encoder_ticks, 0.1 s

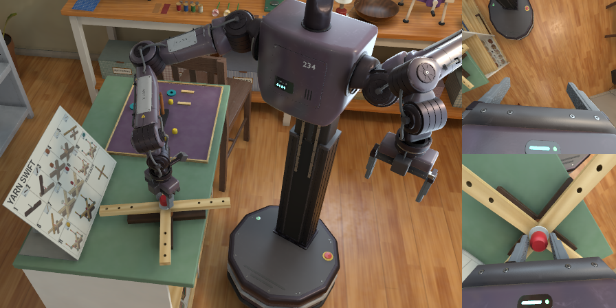R joints 63 52 -84 94 -76 -17 136, 452 -259 912, 0 0 -100, 12 99 0, 41. L joints 16 140 3 124 -74 51 126, 330 360 1291, 0 0 -100, 0 100 0, 110. Torso joints 853. Base. Camera 1098 418 2084, -58 -38 -72, -56 83 1
2766,2644,1098,3123,1186,1850,3593,41,2225,3638,2085,3464,1201,2630,3483,110,853,0,0,2048

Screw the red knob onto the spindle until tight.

2785,2645,1073,3126,1196,1860,3291,41,2224,3638,2085,3464,1201,2630,3483,110,853,0,0,2048
